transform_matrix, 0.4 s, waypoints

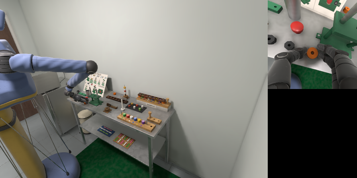R 572 41 877, 61 16 -77, 47 -86 19, 30, tips 0 -27 177, 15 24 177, -15 27 178. Base. Camera 197 -1514 1702, 53 73 -43, 79 -61 -8
matrix: 0.636 0.469 0.612 0.572 0.479 -0.863 0.163 0.041 0.605 0.189 -0.774 0.877; gripper: 0.030; thumb: 0.000 -0.027 0.177; index: 0.015 0.024 0.177; middle: -0.015 0.027 0.178
base: 0.000 0.000 0.000

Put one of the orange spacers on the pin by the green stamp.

matrix: 0.640 0.462 0.614 0.572 0.474 -0.866 0.159 0.036 0.605 0.189 -0.773 0.944; gripper: 0.015; thumb: 0.000 -0.022 0.176; index: 0.015 0.023 0.177; middle: -0.015 0.021 0.177
